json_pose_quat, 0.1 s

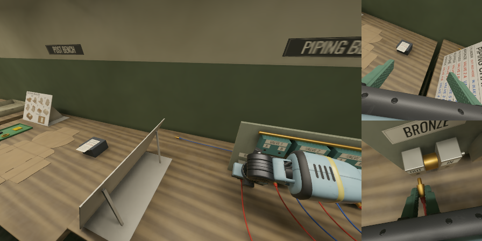R 513 -273 918, 46 -16 -87, -34 -94 -1, 15. L 360 516 1251, 83 -9 -55, -11 -99 0, 110. Base. Camera 170 0 1403, 87 0 -49, 0 -100 0
{"right": {"position": [0.513, -0.273, 0.918], "rotation": [0.041, 0.952, -0.170, 0.250], "gripper": 0.015}, "left": {"position": [0.360, 0.516, 1.251], "rotation": [0.023, 0.878, -0.048, 0.475], "gripper": 0.110}, "base": [0.000, 0.000, 0.000]}

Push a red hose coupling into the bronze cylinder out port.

{"right": {"position": [0.518, -0.275, 0.918], "rotation": [0.040, 0.952, -0.169, 0.250], "gripper": 0.000}}
